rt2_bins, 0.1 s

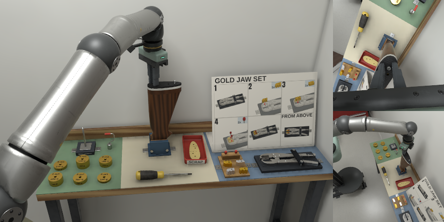R 635 -340 309, 0 0 -100, 85 53 0, 15. Camera -435 -286 821, 86 -8 -51, -10 -100 -1

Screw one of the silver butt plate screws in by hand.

0 128 128 128 128 128 173 221
